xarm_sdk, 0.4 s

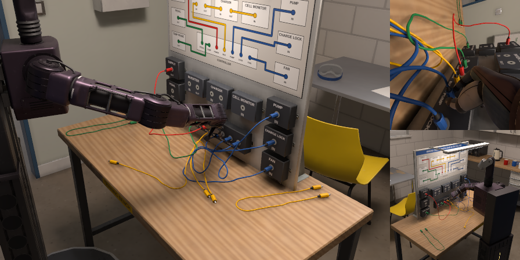R 652 -81 904, 60 16 -78, -25 97 1, 3, tips 14 28 104, 14 50 105, 6 38 53, -8 36 47, -18 35 42. Base. Camera 79 -1238 1568, 34 83 -45, 93 -38 0
arm.set_servo_cartesian([651.6, -80.7, 903.5, 179.6, 38.5, -165.7])
arm.set_gripper_position(30)
arm.move_thumb(14.3, 28.2, 104.1)
arm.move_index(13.6, 49.6, 105.3)
arm.move_middle(5.6, 37.7, 52.6)
arm.move_ring(-8.2, 36.1, 46.7)
arm.move_little(-18.3, 35.1, 42.5)
base.move(0.0, 0.0, 0.0)

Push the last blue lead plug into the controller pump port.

arm.set_servo_cartesian([656.5, -81.0, 904.5, 179.7, 38.7, -165.8])
arm.set_gripper_position(0)
arm.move_thumb(16.1, 49.5, 95.6)
arm.move_index(17.4, 28.4, 95.6)
arm.move_middle(5.6, 37.3, 53.2)
arm.move_ring(-8.2, 36.2, 46.4)
arm.move_little(-18.0, 35.1, 42.5)
base.move(0.0, 0.1, 0.0)
